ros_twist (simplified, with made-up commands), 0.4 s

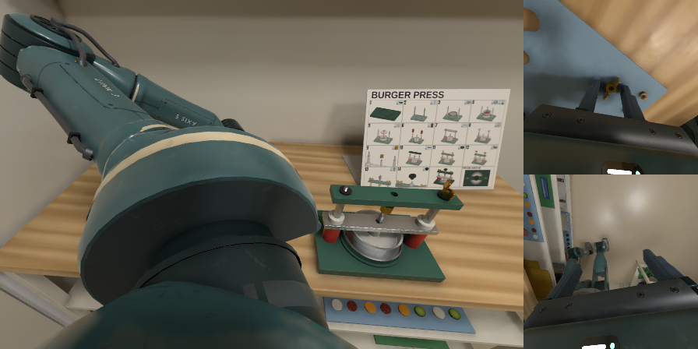R 307 -281 263, 0 0 -100, 0 -100 0, 110. L 122 520 26, 0 0 -100, 0 -100 0, 38. Base. Head 72 39. Camera 55 82 483, 23 74 -64, 95 -30 0

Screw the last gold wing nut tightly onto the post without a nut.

right_twist: {linear: {x: 0.000, y: 0.000, z: 0.000}, angular: {x: 0.00, y: 0.00, z: 0.00}}
right_gripper: {position: 0.110}
left_twist: {linear: {x: -0.001, y: 0.000, z: -0.009}, angular: {x: 0.00, y: 0.00, z: 0.00}}
left_gripper: {position: 0.000}
cmd_vel: {linear: {x: 0.000, y: 0.000}, angular: {z: 0.000}}
head: {pan: 0.00, tilt: 0.00}
